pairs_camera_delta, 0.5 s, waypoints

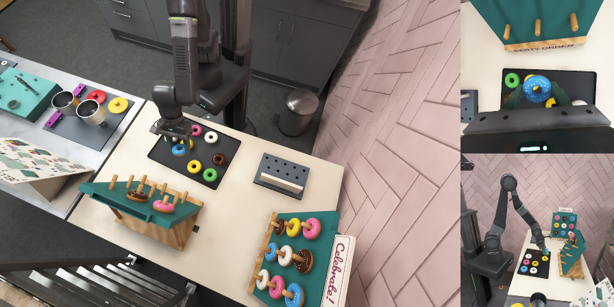R -188 -16 832, 2 74 67, -94 -22 27, 57. Base. Camera 888, -1 -41 -91

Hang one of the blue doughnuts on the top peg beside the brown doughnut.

position x=-93 y=+18 z=-116 rotation rx=-31.4 ry=-12.8 rz=+9.0 grip=-4 | base forward=+0 left=+0 turn_left=+0.0
